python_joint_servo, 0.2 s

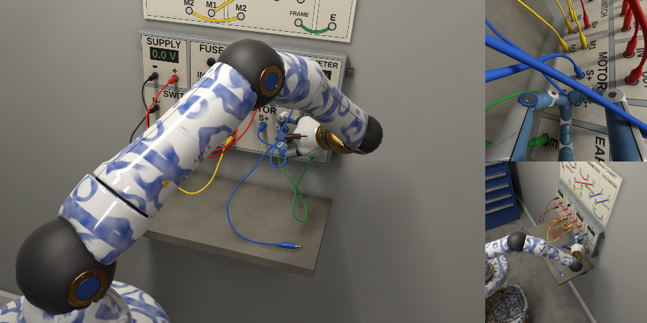R joints 29 51 -6 75 77 74 -82, 680 -125 1003, 57 71 -40, 70 -17 69, 1, tips 0 -2 134, 12 4 132, -9 5 132. Torso joints 519. Base. Camera -290 -312 1456, 85 25 -47, 30 -95 5
arm.servo_j([0.509, 0.887, -0.097, 1.313, 1.344, 1.293, -1.423])
arm.gripper.move(0.001)
arm.move_thumb(0.000, -0.002, 0.134)
arm.move_index(0.012, 0.004, 0.132)
arm.move_middle(-0.009, 0.005, 0.132)
torso.move(0.519)
base.move(0.000, 0.000, 0.000)

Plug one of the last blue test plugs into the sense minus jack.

arm.servo_j([0.503, 0.896, -0.096, 1.294, 1.345, 1.290, -1.412])
arm.gripper.move(0.000)
arm.move_thumb(0.000, 0.004, 0.130)
arm.move_index(0.006, 0.003, 0.129)
arm.move_middle(-0.005, 0.003, 0.129)
